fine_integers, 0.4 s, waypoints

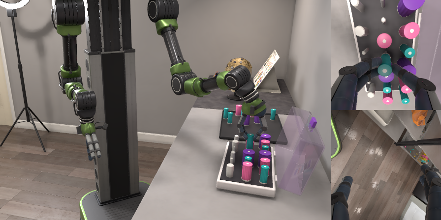R 335 -219 32, 49 0 -87, 87 0 49, 126, tips 0 -75 146, 12 74 147, -12 74 147. L 651 333 147, 0 0 -100, 77 64 0, 17, tips 0 18 145, 12 -16 147, -12 -17 146. Base. Camera 1506 -439 636, -85 40 -33, 43 90 0
33481,-21921,3224,19352,19281,5141,12610,0,-7487,14558,1152,7368,14672,-1151,7368,14672,65078,33258,14706,-13366,-28405,66,1656,0,1759,14506,1151,-1552,14655,-1151,-1660,14611,0,0,0

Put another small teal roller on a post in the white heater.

33484,-21910,3225,19349,19281,5139,12610,0,-7483,14560,1151,7360,14675,-1152,7360,14675,65053,33428,11410,-13413,-28498,325,132,0,636,14105,1151,-562,14314,-1152,-627,14238,-7,-4,-4
